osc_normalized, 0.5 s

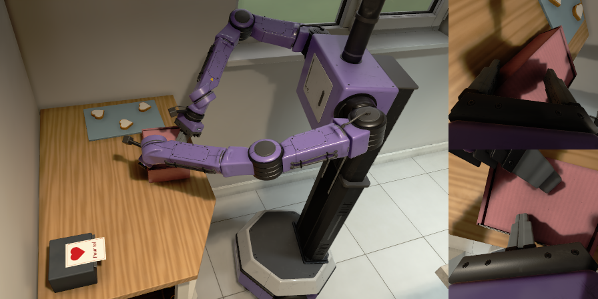R 576 13 79, 37 26 -89, 58 -81 0, 0. L 675 36 64, 12 -66 -74, -56 -66 50, 80. Base. Camera 600 957 971, -14 -72 -68, -99 10 11

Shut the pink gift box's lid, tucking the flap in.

[0.063, -0.021, 0.239, 0.000, 0.002, 0.077, 0.96, 0.014, 0.227, 0.230, 0.139, -0.123, -0.036, -0.70, 0.000, 0.000, 0.000]
